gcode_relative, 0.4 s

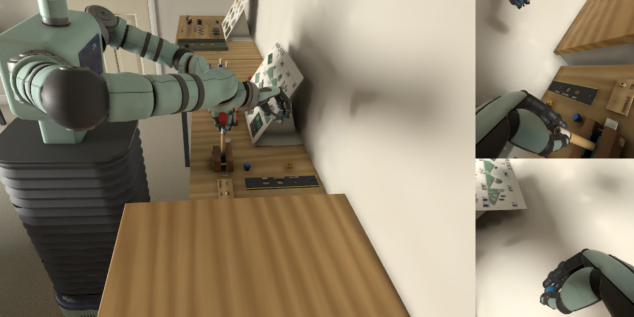R 605 -224 282, 57 2 -82, 67 57 48, 5, tips 12 30 105, 20 47 105, 5 48 106. L 466 -45 141, 0 0 -100, -94 34 0, 5, tips 12 -30 104, 20 -47 106, 6 -47 106. Base. Camera 429 -927 673, 8 80 -59, 100 -7 3

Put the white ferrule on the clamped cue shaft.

T1 G91 G1 X0.0 Y0.0 Z0.0 A0.0 B0.0 C0.0 S0.0
T2 G91 G1 X-0.1 Y0.6 Z-4.5 A0.0 B0.0 C0.0 S0.0
